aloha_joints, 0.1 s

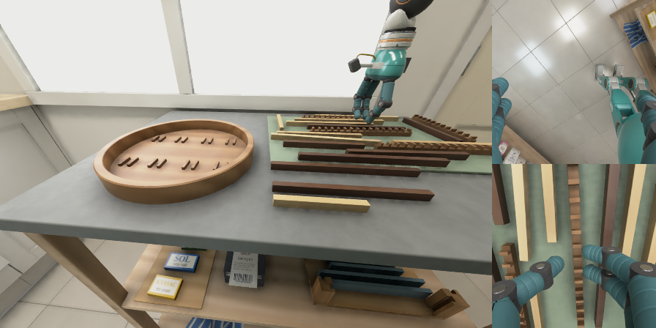R joints 62 122 -87 102 -67 58 -143, 247 -613 67, 0 1 -100, 66 -75 0, 19, tips 0 -19 146, 12 17 147, -12 17 147. L joints 61 101 -18 110 -64 114 -52, 321 403 312, 0 -1 -100, 0 -100 1, 126, tips 0 75 145, 12 -74 147, -12 -74 147. Torso joints 480. Base. Head -46 33. Camera 170 -64 195, 59 -61 -54, -72 -70 0
[1.066, 1.763, -0.312, 1.921, -1.116, 1.996, -0.914, 1.00, 0.000, 0.075, 0.145, 0.012, -0.074, 0.147, -0.012, -0.074, 0.147, 1.085, 2.132, -1.523, 1.788, -1.170, 1.016, -2.501, 0.15, 0.000, -0.019, 0.146, 0.012, 0.017, 0.147, -0.012, 0.017, 0.147, 0.480, 0.000, 0.000, 0.000, -0.800, 0.567]

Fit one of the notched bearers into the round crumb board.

[1.066, 1.763, -0.312, 1.921, -1.116, 1.996, -0.915, 1.00, 0.000, 0.075, 0.145, 0.012, -0.074, 0.147, -0.012, -0.074, 0.147, 1.084, 2.131, -1.524, 1.787, -1.169, 1.015, -2.500, 0.15, 0.000, -0.019, 0.145, 0.012, 0.017, 0.147, -0.012, 0.017, 0.147, 0.480, 0.000, 0.000, 0.000, -0.799, 0.567]
